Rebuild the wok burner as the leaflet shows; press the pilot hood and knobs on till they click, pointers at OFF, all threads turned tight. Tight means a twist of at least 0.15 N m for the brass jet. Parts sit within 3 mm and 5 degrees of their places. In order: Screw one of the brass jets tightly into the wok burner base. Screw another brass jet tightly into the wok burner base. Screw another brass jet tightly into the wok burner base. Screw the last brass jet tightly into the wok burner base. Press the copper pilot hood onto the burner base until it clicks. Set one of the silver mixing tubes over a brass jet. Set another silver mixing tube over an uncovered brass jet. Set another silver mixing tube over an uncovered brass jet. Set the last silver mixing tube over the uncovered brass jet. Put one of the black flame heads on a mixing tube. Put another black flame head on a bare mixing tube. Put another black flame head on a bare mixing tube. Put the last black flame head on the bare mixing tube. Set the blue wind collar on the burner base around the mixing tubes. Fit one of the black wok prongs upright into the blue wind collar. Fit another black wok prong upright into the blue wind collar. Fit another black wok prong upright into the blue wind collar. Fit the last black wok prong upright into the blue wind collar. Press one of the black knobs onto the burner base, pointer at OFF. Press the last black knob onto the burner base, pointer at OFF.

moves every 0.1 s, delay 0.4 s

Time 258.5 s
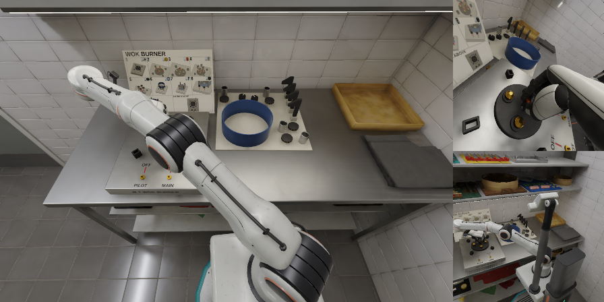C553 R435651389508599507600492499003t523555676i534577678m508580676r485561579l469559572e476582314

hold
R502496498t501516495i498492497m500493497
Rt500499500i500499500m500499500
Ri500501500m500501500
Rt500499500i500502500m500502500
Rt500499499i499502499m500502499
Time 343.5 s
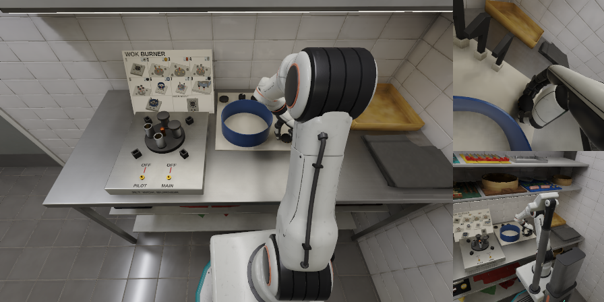C553 R571672396499600499600501499046t521531677i534598679m508599678r486556594l470556584e538545310

Rt501515497r500500496l501501496
Rt501515497m500493498r500500496l501501496
R500498499r500500496
R500493499r499501496l500501497
R499484499r499501496l500501497
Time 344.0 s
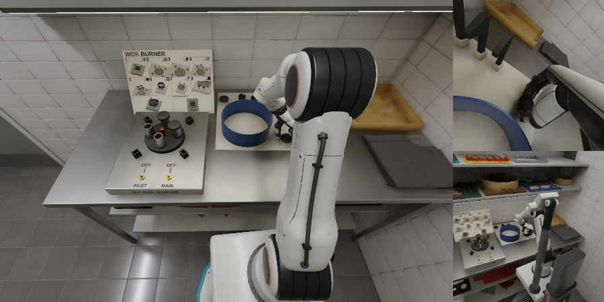C553 R571672396499600499600501499044t521533677i534597678m508598678r486557590l470556581e538545310

R497471499
R492460498r500501497l500501497
R481454496
R470453495r500502498l500501498
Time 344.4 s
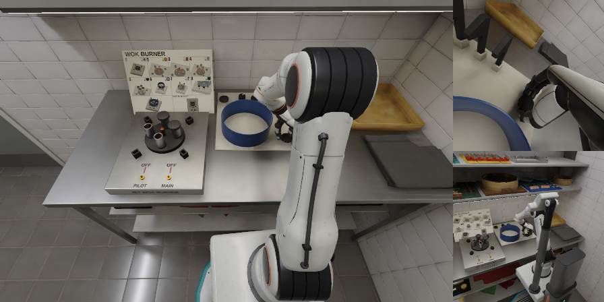C553 R571670396499600499600501499043t521533677i534597678m509598678r486557585l470558576e538545309

R457462493
R447472491499501500500
R441482490r499502499
R439487490499501501500
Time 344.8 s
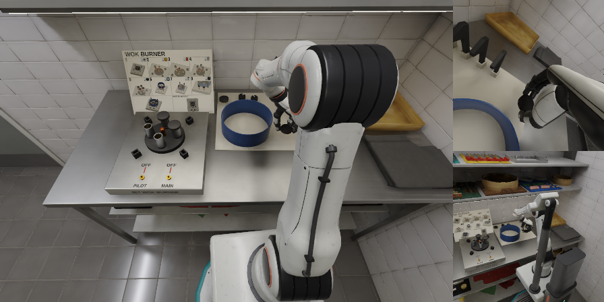C553 R565653395499600500600501499043t521533677i534597678m509598678r486558581l469559573e536540301

R439490489499501501500
R439490489
R439491489499501501500
R439491490
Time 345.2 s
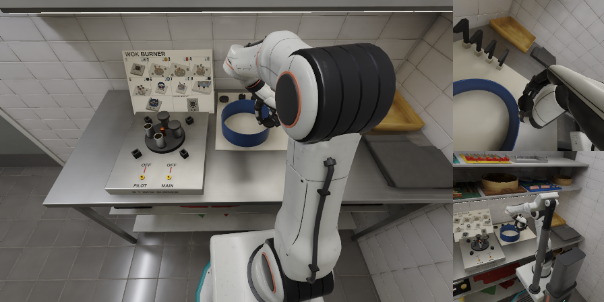C553 R542642392500600500600500498043t521533677i534597678m509598678r486560580l469559572e531538295

R438491490
R440490490500501502500
R440490489
R439491489
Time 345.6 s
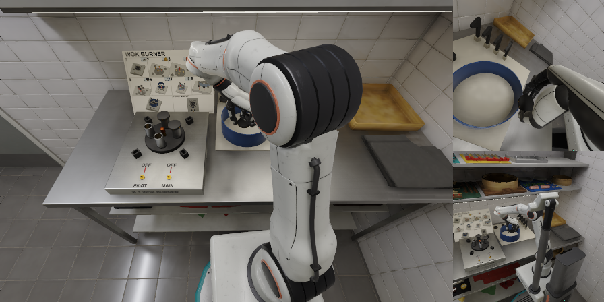C553 R516638388501600500600499496043t521533677i534597678m509598678r485561580l469559572e523539295

R439491490499501501500
R440490490
R440491490
R440491489500501502500
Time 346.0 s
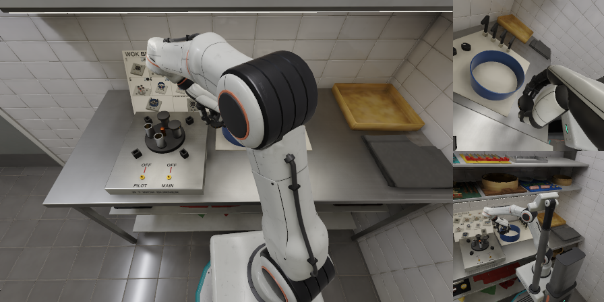C553 R489634383501600500600499495043t521533677i534597678m509598678r485561580l469559572e514542298

R443491490
R448492491
R454494492
R462499494
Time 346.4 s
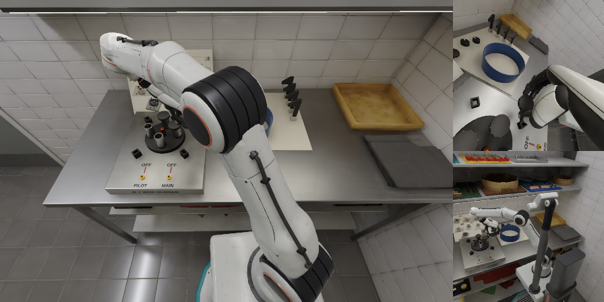C553 R463630379501600499600499493043t521533677i534597678m509598678r485561580l469559572e501550302

R475512496
R487524498500501501500
R496523499t502515497i498491498r500501499
R500516500
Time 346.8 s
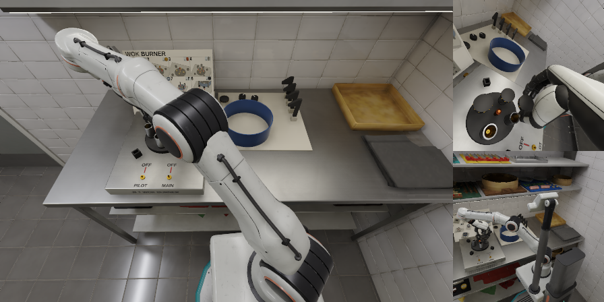C553 R441627376501600499600499493043t521533677i534597678m509598678r485561580l469559572e487561306

R501507499
hold
hold
hold
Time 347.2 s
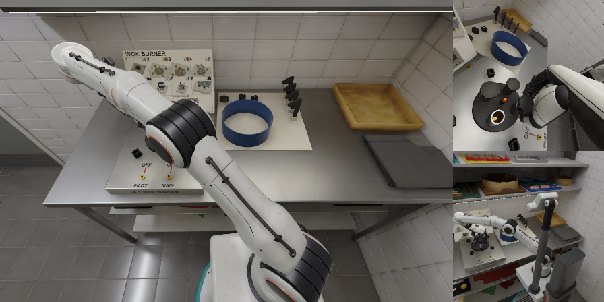C553 R436636375501600499600499492043t521533677i534597678m509598678r486561580l469559572e482568308

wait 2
R503498499
hold
R503498499
hold
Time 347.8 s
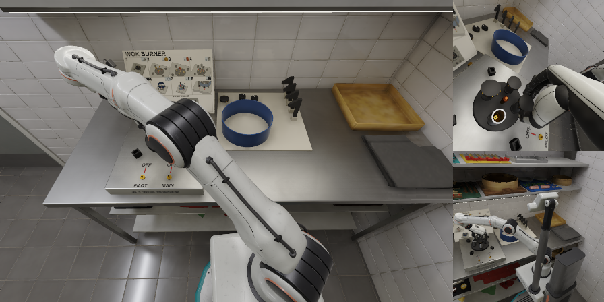C553 R435637375500600499600500492043t521533677i534597678m509598678r486561579l469559572e482568308

hold
hold
R501502499
R501505499
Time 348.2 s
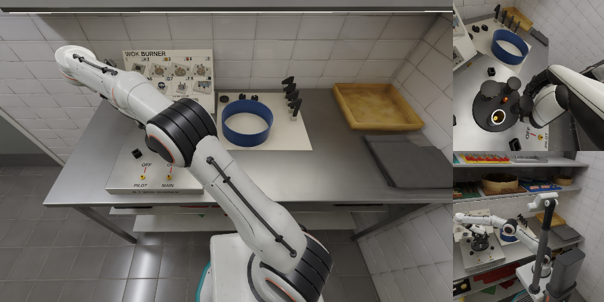C553 R436637375500600499600500492043t521533677i534597678m509598678r486561579l469559572e483567308

R501506499
R501506499
R501506499
R501505499500499500500
R501502499
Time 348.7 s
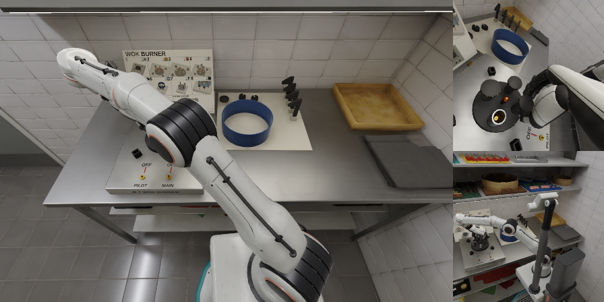C553 R436639375500600499600500492043t521533677i534597678m509598678r486561579l469559572e482568308

hold
hold
R501498499t501511498i499493498m500495498
R501497499t500504500i500498500m500498500
